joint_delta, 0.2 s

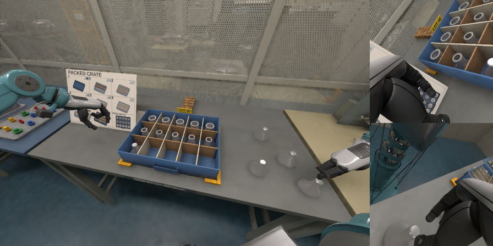R joints 112 124 -101 104 120 -98 -96, 188 -519 959, 0 0 -100, 17 99 0, 14, tips 15 26 124, 15 67 126, 7 43 74. L joints 97 38 -83 71 104 -63 -28, 619 180 1017, 0 0 -100, -54 84 0, 20, tips 15 -22 124, 15 -71 125, 7 -43 74. Torso joints 286. Base. Head -18 41. Camera 156 -26 1349, 71 -24 -66, -31 -95 0

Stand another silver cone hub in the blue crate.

R499504462499488531478504t500497500i500503499m500500500 L500500500500500500500499t500500500i500501500m500500500 B500500500 E500500
